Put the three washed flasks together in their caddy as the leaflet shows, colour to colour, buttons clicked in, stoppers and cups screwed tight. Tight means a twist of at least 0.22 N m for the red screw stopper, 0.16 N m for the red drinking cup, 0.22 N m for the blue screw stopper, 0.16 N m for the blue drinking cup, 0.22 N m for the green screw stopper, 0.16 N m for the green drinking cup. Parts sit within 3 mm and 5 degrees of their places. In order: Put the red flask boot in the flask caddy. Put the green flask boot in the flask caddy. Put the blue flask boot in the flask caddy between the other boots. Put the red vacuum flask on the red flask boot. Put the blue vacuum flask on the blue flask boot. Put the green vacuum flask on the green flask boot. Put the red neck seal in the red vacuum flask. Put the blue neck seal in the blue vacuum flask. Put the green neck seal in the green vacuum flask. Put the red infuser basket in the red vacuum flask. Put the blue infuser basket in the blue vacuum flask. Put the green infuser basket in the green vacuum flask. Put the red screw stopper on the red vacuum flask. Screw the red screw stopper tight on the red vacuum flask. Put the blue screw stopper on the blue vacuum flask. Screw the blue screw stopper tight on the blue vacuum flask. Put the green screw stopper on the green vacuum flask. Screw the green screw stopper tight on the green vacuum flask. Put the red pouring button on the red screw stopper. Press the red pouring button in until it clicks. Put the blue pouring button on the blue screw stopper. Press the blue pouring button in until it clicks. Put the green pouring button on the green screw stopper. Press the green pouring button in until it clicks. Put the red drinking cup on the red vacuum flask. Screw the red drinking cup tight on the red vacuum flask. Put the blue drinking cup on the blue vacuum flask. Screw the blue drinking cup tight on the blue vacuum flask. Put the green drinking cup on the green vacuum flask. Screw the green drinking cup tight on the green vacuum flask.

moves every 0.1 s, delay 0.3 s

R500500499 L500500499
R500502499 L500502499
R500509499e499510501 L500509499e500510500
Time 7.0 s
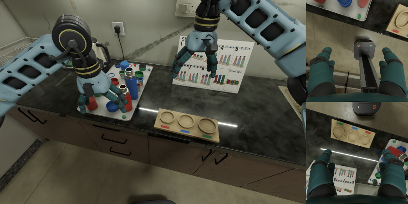C547 R535561343500600500400500497112t519434631i519566631m481566631r481434631e588539298 L460579319500600500600500503111t519566631i519434631m481434631r481566631e399557286

R501517498e500517500 L500517499e500517500
R501523498e499524500 L500523499e501524500
R500522499e498524500 L500522499e501524501
R500515499e498518501 L500515499e500518502
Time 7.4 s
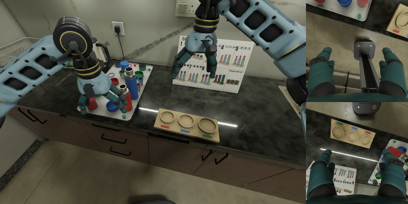C547 R535562343500600500400500497112t519434631i519566631m481566631r481434631e588538298 L460580319500600500600500503111t519566631i519434631m481434631r481566631e399556286

L500507498
hold
hold
hold
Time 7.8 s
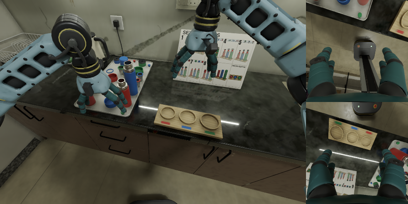C547 R535561343500600500400500497112t519434631i519566631m481566631r481434631e588538298 L460579319500600500600500503111t519566631i519434631m481434631r481566631e399556286

hold
hold
B500501497
B499503490
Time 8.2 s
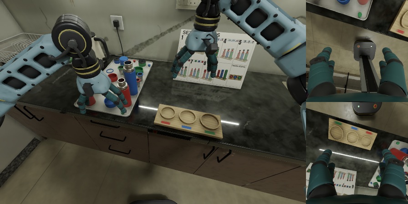C547 R535561343500600500400500497112t519434631i519566631m481566631r481434631e588539298 L460579319500600500600500503111t519566631i519434631m481434631r481566631e399557286

B499506483
R500500498 B498509475
B498512468
B498514461
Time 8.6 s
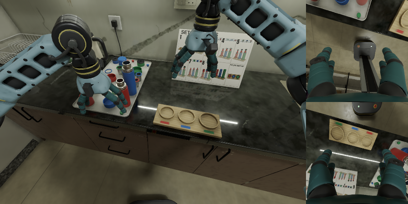C547 R535561343500600500400500497112t519434631i519566631m481566631r481434631e588539298 L460579319500600500600500503111t519566631i519434631m481434631r481566631e399557286

B497516455
B497519448
B497521442
B497523437
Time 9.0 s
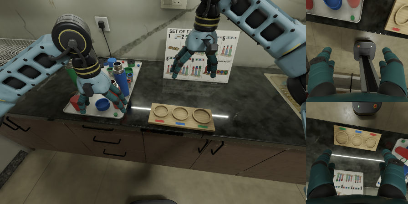C547 R535561343500600500400500497112t519434631i519566631m481566631r481434631e588539298 L460579319500600500600500503111t519566631i519434631m481434631r481566631e399557286

B496524432
B496526428
B496527424
B496528421
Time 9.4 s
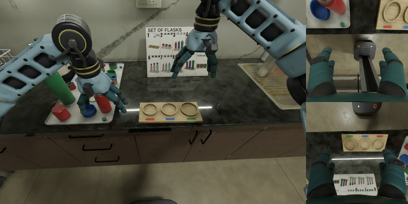C547 R535561343500600500400500497112t519434631i519566631m481566631r481434631e587539301 L460579319500600500600500503111t519566631i519434631m481434631r481566631e399557284

B496529419
B496530417
B496531416
B496531416
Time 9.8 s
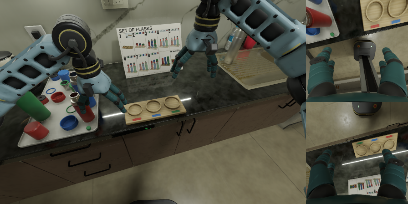C547 R535561343500600500400500497112t519434631i519566631m481566631r481434631e587539301 L460579319500600500600500503111t519566631i519434631m481434631r481566631e398557284

B496530416
B496530417
B496529419
B496528421
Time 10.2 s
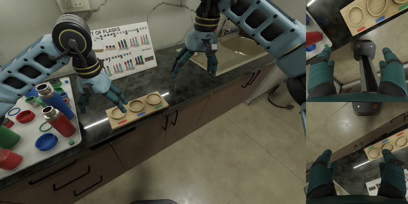C547 R535561343500600500400500497112t519434631i519566631m481566631r481434631e588539298 L460579319500600500600500503111t519566631i519434631m481434631r481566631e399557287

B496527424
B496526428
B497525432
B497523437
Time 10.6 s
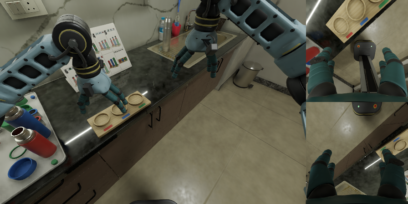C547 R535561343500600500400500497112t519434631i519566631m481566631r481434631e587539301 L460579319500600500600500503111t519566631i519434631m481434631r481566631e399557284

B497521442
B497518448
L501499499 B497516454
B497514461
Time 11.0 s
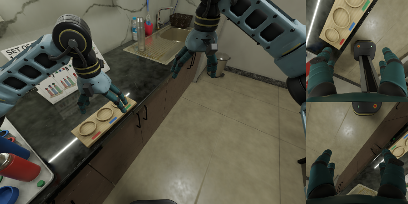C547 R535561343500600500400500497112t519434631i519566631m481566631r481434631e587539300 L460579319500600500600500503111t519566631i519434631m481434631r481566631e399557285

B498512468
B499509475
B499506482
B499503490
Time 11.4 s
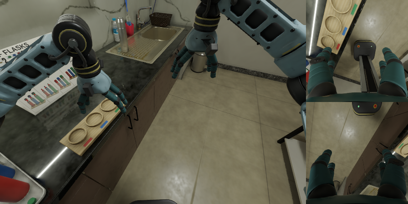C547 R535561343500600500400500497112t519434631i519566631m481566631r481434631e588539298 L460579319500600500600500503111t519566631i519434631m481434631r481566631e399557287

hold
hold
hold
hold
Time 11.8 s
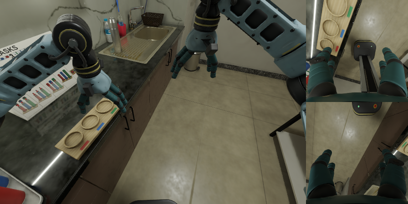C547 R535561343500600500400500497112t519434631i519566631m481566631r481434631e588539298 L460579319500600500600500503111t519566631i519434631m481434631r481566631e399557286

Le500495500
Le494483497
Le491471492
Le491462490
Le493461489
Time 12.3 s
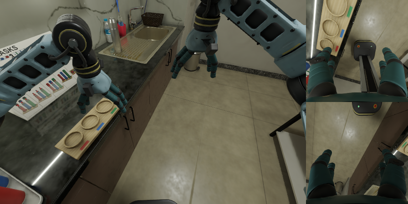C547 R535561343500600500400500497112t519434631i519566631m481566631r481434631e588539298 L460579319500600500600500503111t519566631i519434631m481434631r481566631e398555286

Le496462489
Le498463488
Le500467489
hold
